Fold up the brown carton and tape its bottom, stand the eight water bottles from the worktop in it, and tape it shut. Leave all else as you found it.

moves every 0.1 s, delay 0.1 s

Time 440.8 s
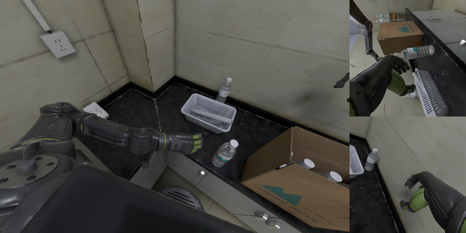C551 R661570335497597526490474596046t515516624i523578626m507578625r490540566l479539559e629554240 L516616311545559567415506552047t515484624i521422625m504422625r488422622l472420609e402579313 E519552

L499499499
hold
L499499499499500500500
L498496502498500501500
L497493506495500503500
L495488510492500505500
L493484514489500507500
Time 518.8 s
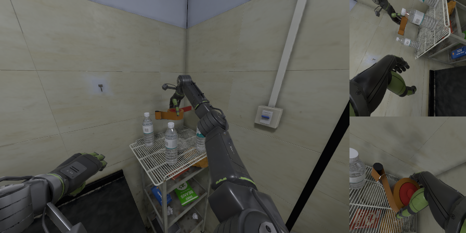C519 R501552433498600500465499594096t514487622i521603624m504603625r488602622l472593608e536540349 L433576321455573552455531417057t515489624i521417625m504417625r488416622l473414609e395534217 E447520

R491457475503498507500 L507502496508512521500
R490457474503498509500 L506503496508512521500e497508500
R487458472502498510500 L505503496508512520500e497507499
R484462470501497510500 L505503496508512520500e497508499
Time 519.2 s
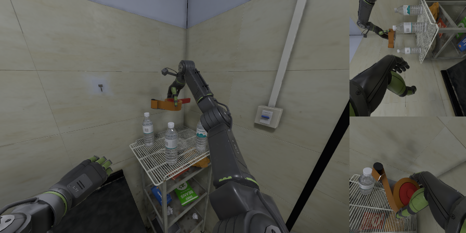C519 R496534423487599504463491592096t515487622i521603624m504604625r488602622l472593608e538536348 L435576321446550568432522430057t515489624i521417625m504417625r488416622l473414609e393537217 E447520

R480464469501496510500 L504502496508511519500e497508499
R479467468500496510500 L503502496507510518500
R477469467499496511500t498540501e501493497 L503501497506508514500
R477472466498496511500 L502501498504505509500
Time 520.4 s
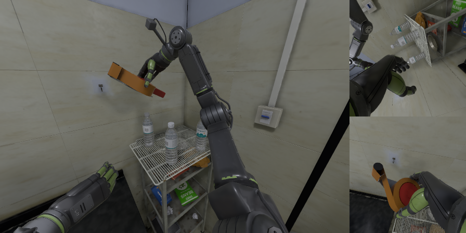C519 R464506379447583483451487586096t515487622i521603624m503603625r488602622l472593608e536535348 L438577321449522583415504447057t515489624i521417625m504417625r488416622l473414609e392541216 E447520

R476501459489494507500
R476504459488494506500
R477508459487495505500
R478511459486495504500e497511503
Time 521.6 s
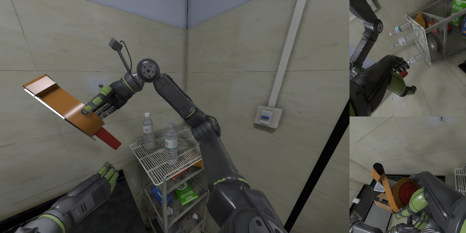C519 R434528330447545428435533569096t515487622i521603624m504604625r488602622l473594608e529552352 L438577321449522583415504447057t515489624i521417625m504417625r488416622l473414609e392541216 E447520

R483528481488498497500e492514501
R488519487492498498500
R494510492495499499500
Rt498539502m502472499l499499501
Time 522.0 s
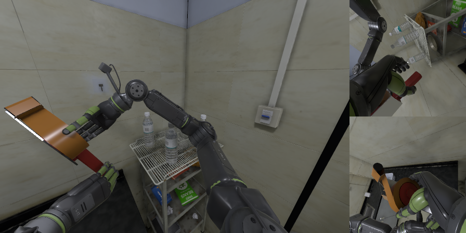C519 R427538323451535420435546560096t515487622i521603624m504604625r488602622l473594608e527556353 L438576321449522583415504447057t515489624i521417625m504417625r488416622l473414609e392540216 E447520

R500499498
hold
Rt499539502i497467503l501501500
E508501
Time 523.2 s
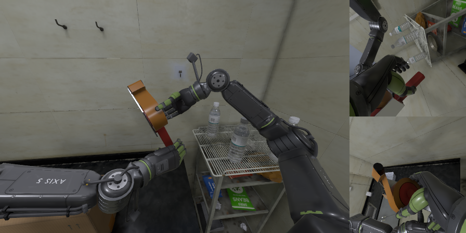C525 R495537348413534463482547587096t515487622i521603624m504603625r487602622l472593608e594555314 L503574340507522597400504506057t515489624i521417625m504417625r488416622l473414609e405538281 E483525

hold
hold
hold
hold
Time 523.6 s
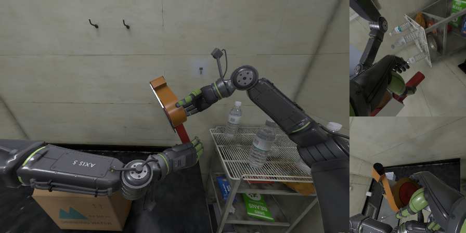C525 R502536348411534469487547588096t515487622i521603624m504603625r487602622l472593608e600554308 L510574339513522597401504512057t515489624i521417625m504417625r488416622l473414609e408538287 E486526

hold
L500500503500499500500
L501501508500498500500
L502503515500497499500
L502504520499496499500
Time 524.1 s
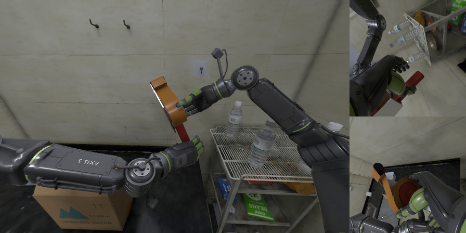C525 R502536348411534469487547588096t515487622i521603624m504603625r487602622l472593608e600554308 L511575344510522597401505509057t515489624i521417625m504417625r488416622l473414609e410539288 E486526

L502504521499497499500
L502503519500497499500
Rr502494501l499499501 L501503516
L501503514e506503504
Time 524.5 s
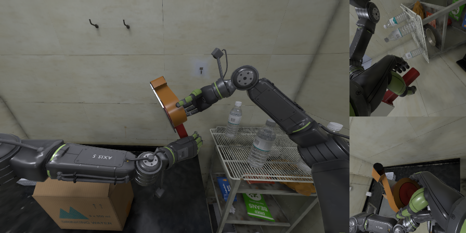C525 R502536348411534469487547587096t515487622i521603624m504603625r488602622l472593608e599554308 L512577353506523597400506505057t515489624i521417625m504417625r488416622l473414609e414543291 E486526

Rt500539502i498466503l501500500 L500502514
Rm502471499l501498501 L500502513
Rl501500500 L500503513
L500502513
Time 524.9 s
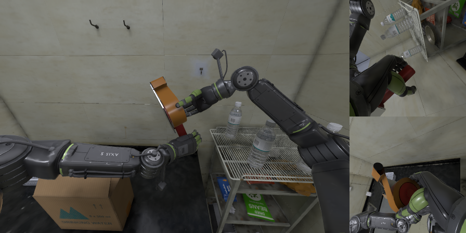C525 R502537348411534469487547588096t516487622i521603624m504603626r488602622l472592608e600555308 L512579359506523597400506505057t515489624i521417625m504417625r488416622l473414609e416545292 E486526

L500501513
L500501511
Rt498539502l500499500 L500501508
L500500504
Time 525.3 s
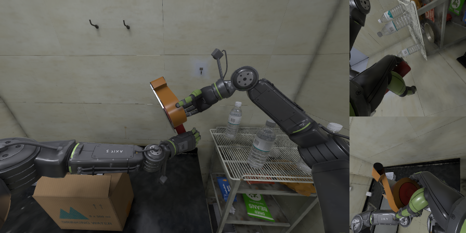C525 R502537348411534469487547588096t516487622i521603624m504603626r488602622l472592608e600555308 L512581365506523597400506505057t515489624i521417625m504417625r488416622l473414609e417547293 E486526

Rl499501500 L499499501
hold
Rm502472499l501500500
hold
Lt500503500i500508500m500508500r500507500l500506500
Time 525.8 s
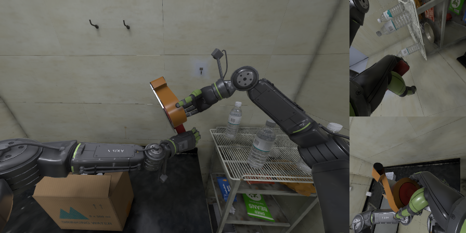C525 R502537348411534469487547588096t516487622i521603624m504603626r488602622l472593608e600555308 L512581365506523597400506505057t515489624i521417625m504417625r488416622l473414609e417547293 E486526

Li501508502m499509502r499513501l498518502
Li501518497m500518495r499518497l498517501
Li501518496m501517494r500518495l500517499
Li500518495m501517493r501517494l504516497
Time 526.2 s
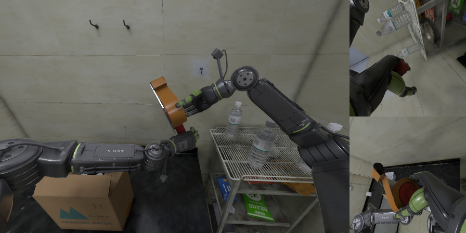C525 R502537348411534469487547588096t516487622i521603624m504603626r488602622l472593608e600555308 L512581365506523597400506505044t515491624i522432624m504433623r487433620l471432610e417547293 E486526

Li499517493m501515491r502516493l505515496
Li498516492m501515490r502515491l505514495
Li498515491m500514489r502514490l505513493
Rt497539502i498467503r501494501 Li498514489m499512488r501513489l505513492
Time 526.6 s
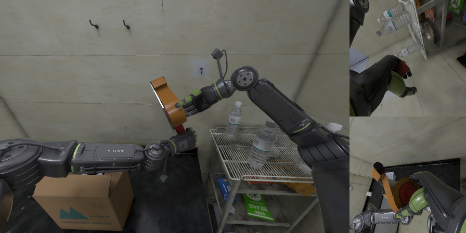C525 R502537348411534469487547588096t516487622i521603624m504603626r488602622l472593608e600555308 L512581365506523597400506505023t515492624i521455615m506453611r489454610l477451605e417547293 E486526

Li498513489m499511488r502512488l505512491
Li499512488m501510487r501511488l505511490
Li500511487m501508487r501509487l505510490
Li501508488m501507487r501508487l504506491
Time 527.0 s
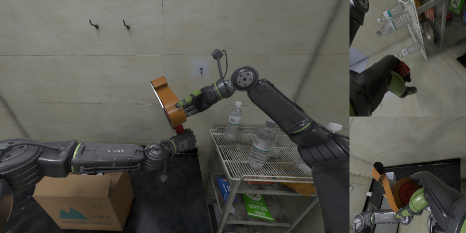C525 R502537348411534469487547587096t516487622i521603624m504603626r488601622l472593608e600555308 L512581365506523597400506505007t515492624i519472600m505468595r491470595l481467593e417547293 E486526

Li500503493m500503490r501505488l504503493
Lt499500500i500500497m500501492r500502491l503501494
Lt496499500m500499494r500500493l503500495
Lt494498499m500498494r500500493l502500495
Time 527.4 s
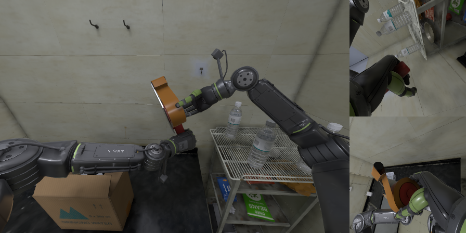C525 R502537348411534469487547587096t516487622i521603624m504603626r488601622l472593608e600555308 L512581365506523597400506505004t514493624i519476591m505472581r492475581l482473583e417547293 E486526

Lt496498499m500498495r500499494l502500495
Lt499499500m500497495r499499494l502500495
Lt502499500i500501499m500497495r499498495l502499495
hold
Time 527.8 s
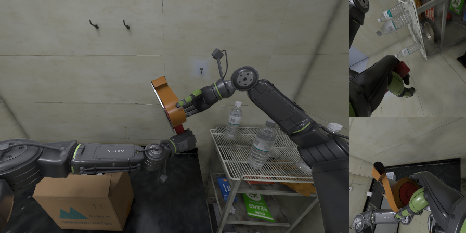C525 R502537348411534469487547587096t516487622i521603624m504603626r488601622l472593608e600555308 L512581365506523597400506505004t511491624i519475591m505469574r492474573l482473576e417547293 E486526

Lm500497496r499497496l502499495
Lt497500500m500497495r499497496l502499495
Lt495500500r499497496l502499495
Lt494499499r500497496l501498495
Lt496498499m500499498r500497496l501498495
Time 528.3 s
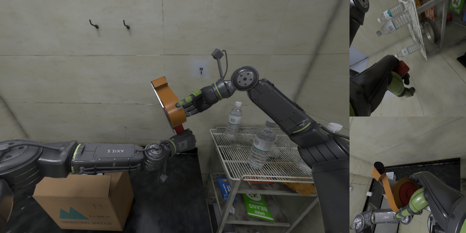C525 R502537348411534469487547587096t516487622i521603624m504603626r488601623l472593608e600555308 L512581366506523597400507505005t508491623i519476591m505466571r491471568l482472570e417548293 E486526

Lr499497495l501498495
hold
hold
Rt495540501 Lt494497500m500499498l501498496
Lt496489500
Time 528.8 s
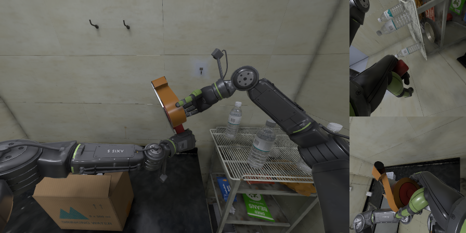C525 R502537348411534469487547587096t517487622i520603624m504603626r488601623l472593608e600554308 L512581366507523597400507505004t504489623i519476591m505465569r491469565l481470564e417548293 E486526

Lt499489500m500498498l501498496
Lt502493501m500498498l501498495
Lt502498500i500502498m500498497l501498495
Lt501500500m500498497l501498494
Ll501498494
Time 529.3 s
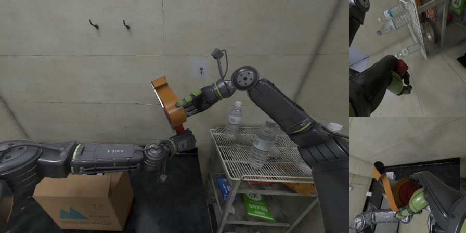C525 R502537348411534469487547587096t517487622i520603624m504603626r488601623l472593608e600554308 L512581366507524597400507505000t504482623i519476591m505463568r491468564l481468562e417548293 E486526

hold
hold
R499498498500500500500t494540501i499466503
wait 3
R499499499t496524503i499480503m502483500r501497501
Rt499504501i500497501m500497500r500499500
Rt500498500i500501500m500502500r500502500l500502499
Rt500497499i500501500m500503499r500504499l500504499
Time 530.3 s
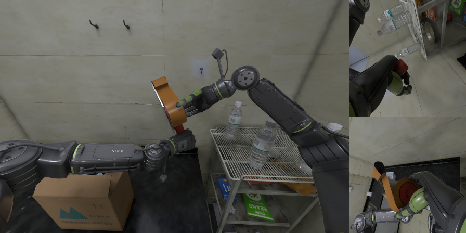C525 R503537348411533469487548587096t516485622i521605623m504604625r487602623l472593608e600554308 L512581366507524597400507505000t504482623i519476591m505463568r491468564l481468562e417548293 E486526

Rt500496498i500506498m500508496r500508497l500509496
Rt500490494i500519489m500519488r500520488l500521486
Rt500482487i500517489m500515490r500515490l499523483
Rt497487490m500510493
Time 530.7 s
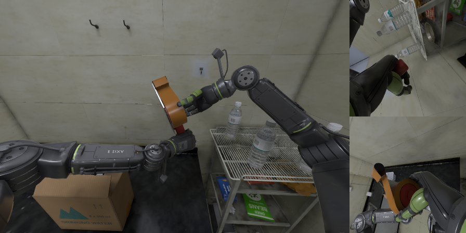C525 R503536348411534469487547587096t516475617i521618617m504618618r487617615l472609599e600554308 L512581365507523597400507505000t504482623i519476591m505463568r491468564l481468562e417548293 E486526

Rt498497497r500505497 L499498499
Rr500504498
hold
Rt501501501
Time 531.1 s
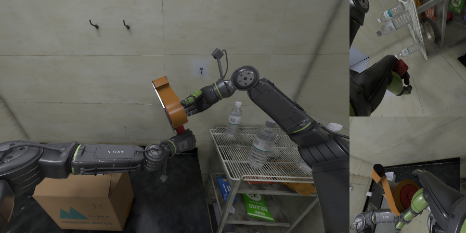C525 R503537348411534469487547587096t514468612i521624612m504624613r487624610l471620589e600554308 L512581366507522597400507505000t504482623i519476591m505463568r491468564l481468562e417548293 E486526

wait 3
R499499499501500500500
R501498500
R505497501
R511495502
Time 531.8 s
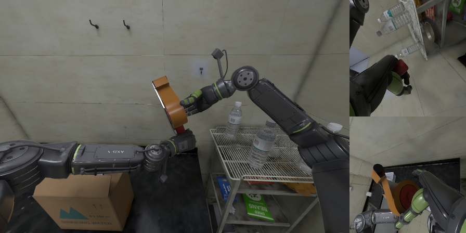C525 R503536348411534469487547587096t515469612i521624612m504624613r487625610l471620589e600555307 L512581366507522597400507505000t504482623i519476591m505463568r491468564l481468562e417548293 E486526

R516493504
R520491505
R520490505
R518492505
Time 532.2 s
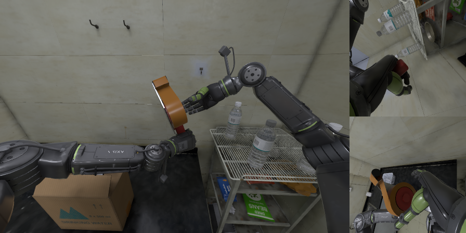C525 R511534351411534469487547587096t515469612i521624612m504624613r487625610l471620589e602554306 L512581366507522597400507505000t504482623i519476591m505463568r491468564l481468562e417548293 E486526

R512494503
R507496501
R502497499
hold
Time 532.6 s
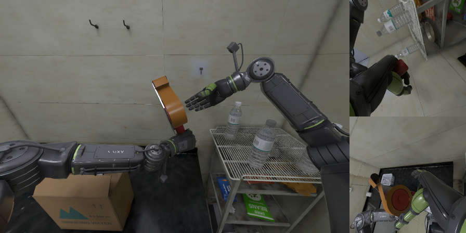C525 R516532353411534469487547587096t515469612i521624612m504624613r487625610l471620589e603554305 L512581366507522597400507505000t504482623i519476591m505463568r491468564l481468562e417548293 E486526

hold
Lt494506499i500495500m500496496r499497496l500497496
Lt496494499i499494500l500498496
Lt498492500r499497496
Lt502492500m500497495r499497495
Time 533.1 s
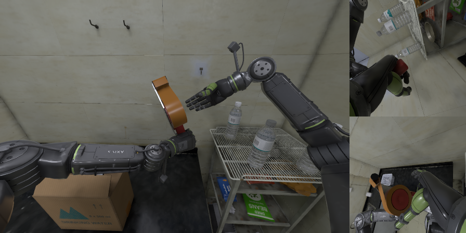C525 R516532352411534469487547587096t515469612i521624612m504624613r487625610l471620589e603554305 L512581366507522597400507505000t500482622i519471591m505462567r491467564l480467562e417548293 E486526

Lt502498500i500499499
Lt501500500m501498494l500498496
Li500500499r500497494
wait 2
L493494502502499502500
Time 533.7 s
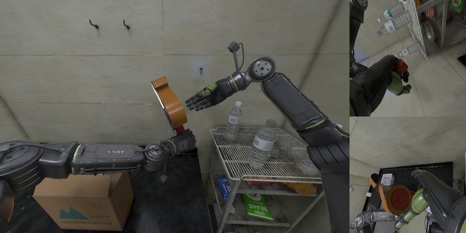C525 R516532352411534469487547587096t515469612i521624612m504624613r487625610l471620589e603554305 L512581366507522597400507505000t502479623i519469590m506462566r491467563l480467561e417548293 E486526

L486489508506497505500
L475482516511495508500
L467477521514493510500
L461472524517492511500
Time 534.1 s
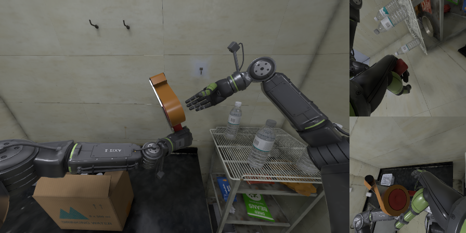C525 R516532352411534469487547587096t515469612i521624612m504624613r487625610l471620589e603554305 L504575371500510600400498500000t502479623i519469590m506462566r491467563l480467561e414546291 E486526

L459471524518492512500e490493494
L457470523518491513500e491492494
L458470519517491513500e490492493
L458469516517491513500e490493493
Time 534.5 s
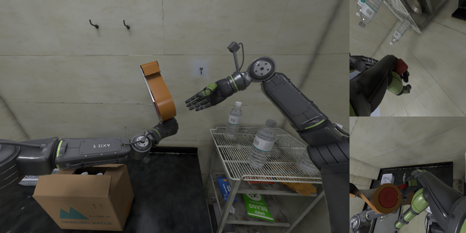C525 R516532352411534469487547587096t515469612i521624612m504624613r487625610l471620589e603554305 L487562382488480597403483485000t502479623i519469590m506462566r491467563l480467561e409544288 E486526

L457469514517491513500e490494493
L458469511517491513500e490494493
L458469508516490513500e491494493
L459468506515490514500e490494492
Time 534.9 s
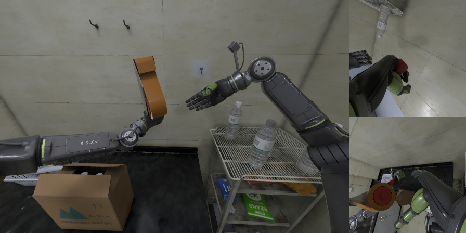C525 R516532352411534469487547587096t515469612i521624612m504624613r487625610l471620589e603554305 L469548387483451585411471465000t502479623i519469590m506462566r491467563l480467561e403542285 E486526

L460469503515491514500e491495493
L461469500515491514500e491493492
L462470498514490514500e492492492
L462470497514490514500e492493492
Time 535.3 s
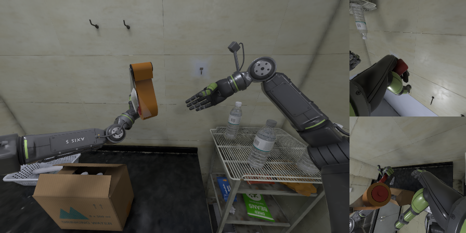C525 R516532352411534469487547587096t515469612i521624612m504624613r487625610l471620589e603554305 L452535388485427567425464444000t502479623i519469590m506462566r491467563l480467561e399540281 E486526

L463471495513490514500e492495493
L465473492513490515500e491495491
L466473490513490515500e492495492
R498499498501499500500 L467474489512490516500e491495491
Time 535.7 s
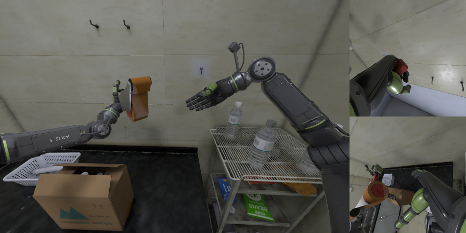C525 R516532352411534469487547587096t515469612i521624612m504624613r487625610l471620589e604554305 L437523385496412547444463426000t502479623i519469590m506462566r491467563l480467561e394537276 E486526

R495501497503499499500 L468475488512489515500e492495491
R487505494507497497500 L469478487511489515500e493495492
R478510492511494495500 L471479485511490516500e493494491
R470514490516492493500 L471480484511490516500e491497490
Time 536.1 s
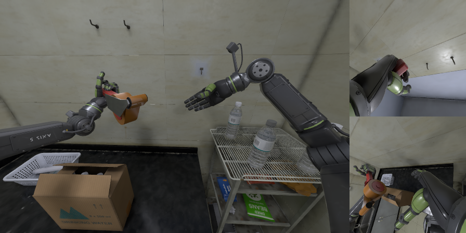C525 R513534351413539468485541590096t515469612i521624612m504624613r487625610l471620589e602554306 L425513380514405529466468411000t502480623i519469590m506462566r491467563l480467561e390535271 E486526

R464517488519491491500 L473482483511490516500e489503490
R462518487520490491500 L473485482511489516500
R462518487520489491500 L474487482510489517500
R462519487520489491500 L476488482510490518500e490504490
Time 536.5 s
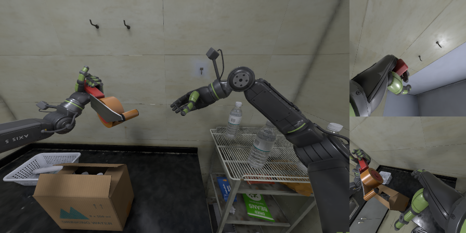C525 R498542347424558470476517595096t515469612i521624612m504624613r487625610l471620589e595555311 L414507372536408515488479403000t502480623i519469590m506462566r491467563l480467561e385536265 E486526

R463519486520490491500 L477489482510490518500
R463520486521490491500e478498512 L477493481509489518500
R463520487520490492500e477497512 L478494481509489519500e492501489
R463520487520490492500 L478497481508489519500e490506488
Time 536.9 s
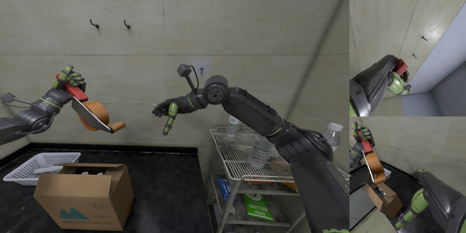C525 R482552343438576480461493592096t515469612i521624612m504624613r487625610l471620589e586554317 L405505365559420510508494400000t502480623i519469590m506462566r491467563l480467561e381537259 E486526

R464519487520490491500 L478500482507490519500
R464519486520490491500 L477502481507490520500
R464520486520490492500 L477504481507490521500e493504489
R465521486520490492500 L477507481506490521500
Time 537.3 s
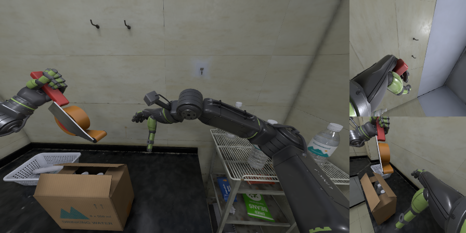C525 R466562338451587496446473580096t515469612i521624612m504624613r487625610l471620589e573554321 L395507357579440512523510403000t502480623i519469590m506462566r491467563l480467561e377538253 E486526

R465521486520490491500 L476510482505489521500
R466520487520491492500 L476510482505490521500
R470517489518492493500 L478511483503491519500e494505491
R478514491514493494500 L484508486502493515500
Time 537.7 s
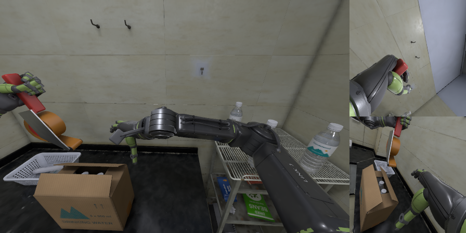C525 R451571334462591516431461561096t515469612i521624612m504624613r487625610l471620589e559554324 L384513351591465522532526409000t502480623i519469590m506462566r491467563l480467561e374540247 E486526

R486508493509495496500 L490505491502495511500
R495503496504498499500 L498500495501498506500
hold
L504498499500500502500
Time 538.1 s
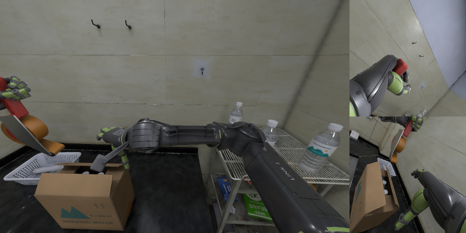C525 R445574333466591524425458552096t515469612i521624612m504624613r487625610l471620589e555554324 L380516348593476527534532411000t502480623i519469590m506462566r491467563l480467561e374540245 E486526

hold
hold
hold
L503497498
